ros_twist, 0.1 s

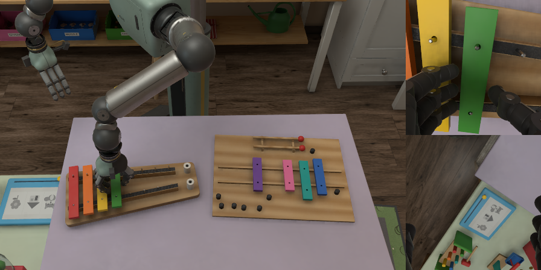R 483 40 204, 0 0 -100, 0 100 0, 126, tips 0 -75 145, 23 74 147, 0 74 147, -23 74 147. L 501 438 71, 6 -2 -100, -88 47 -6, 32, tips 0 26 145, 23 -25 147, 0 -24 146, -23 -24 147. Base. Camera 734 1154 1210, -39 -48 -79, -78 63 1

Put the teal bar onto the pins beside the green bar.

right_twist: {linear: {x: 0.000, y: 0.000, z: 0.000}, angular: {x: 0.00, y: 0.00, z: 0.00}}
right_gripper: {position: 0.126}
right_thumb: {thumb_x: 0.000, thumb_y: 0.000, thumb_z: 0.000}
right_index: {index_x: 0.000, index_y: 0.000, index_z: 0.000}
right_middle: {middle_x: 0.000, middle_y: 0.000, middle_z: 0.000}
right_ring: {ring_x: 0.000, ring_y: 0.000, ring_z: 0.000}
left_twist: {linear: {x: -0.022, y: 0.013, z: 0.087}, angular: {x: 0.00, y: 0.00, z: 0.00}}
left_gripper: {position: 0.037}
left_thumb: {thumb_x: 0.000, thumb_y: 0.000, thumb_z: 0.000}
left_index: {index_x: 0.000, index_y: 0.000, index_z: 0.000}
left_middle: {middle_x: 0.000, middle_y: 0.000, middle_z: 0.000}
left_ring: {ring_x: 0.000, ring_y: 0.000, ring_z: 0.000}
cmd_vel: {linear: {x: 0.000, y: 0.000}, angular: {z: 0.00}}
